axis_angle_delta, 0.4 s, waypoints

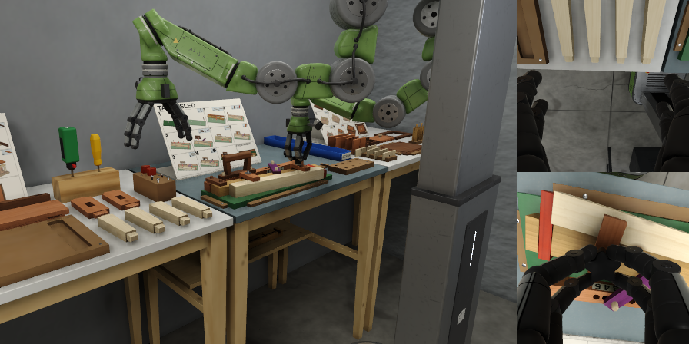R 450 -45 97, 0 0 -100, -18 98 0, 8, tips 19 -12 144, 18 11 144, -18 17 146, -18 -17 146. L 409 529 244, 0 0 -100, 0 -100 0, 126, tips 18 74 147, 18 -74 147, -18 -74 147, -18 74 147. Base. Camera -467 1020 436, 70 -66 -27, -69 -73 1

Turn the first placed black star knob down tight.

right position: -0.1 -0.1 0.0; rotation: 0.01 0.00 -1.00 49.6; gripper: 0.0; thumb: 0.0 0.6 -0.2; index: 0.0 -0.9 -0.4; middle: 0.0 -1.8 -0.8; ring: 0.0 1.8 -0.7
left position: -0.1 0.0 0.0
base: 0.0 0.0 0.0
